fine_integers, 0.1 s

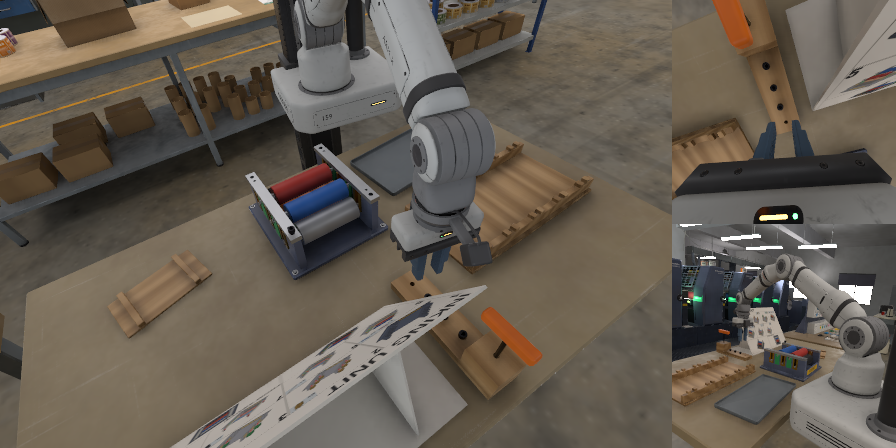R 741 -71 110, -1 0 -100, -3 -100 0, 22. Base. Camera 993 -272 552, -66 17 -73, 35 93 -9
74119,-7119,11003,31390,-416,-187,2235,0,0,0

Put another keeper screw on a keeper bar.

74678,-6554,7164,31392,-965,-56,2234,2,0,0
